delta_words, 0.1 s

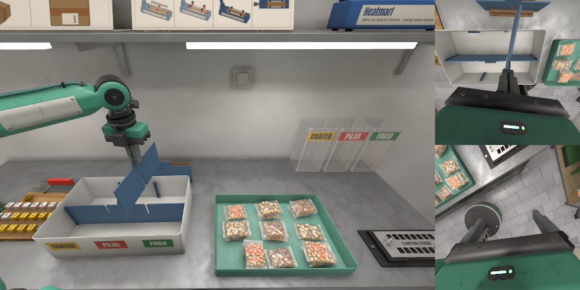R 533 309 45, 5 99 14, 96 -1 -29, 110. L -253 344 425, 0 100 1, 99 0 -16, 3. Base. Head 17 34. Camera 1438, 0 57 82, 100 0 0

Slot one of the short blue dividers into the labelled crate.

R right 0 L left 2 down 1 near 24 tipnear 1 ccw 8 close 3 B500500500 E499500
